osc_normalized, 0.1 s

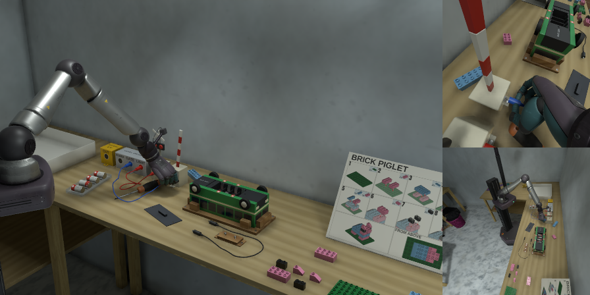R 613 215 30, 19 41 -89, 50 -82 -27, 1, tips 18 35 106, 18 57 108, 6 45 62, -10 43 56, -22 41 51. Base. Camera 28 -1599 943, 38 85 -37, 91 -41 0

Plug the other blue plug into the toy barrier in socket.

[0.013, 0.010, 0.000, 0.000, 0.000, 0.000, 1.00, 0.000, 0.000, 0.000, 0.000, 0.000, 0.000, 0.000, 0.000, 0.000, 0.000, 0.000, 0.000, 0.000, 0.000, 0.000, 0.000, 0.000, 0.000]
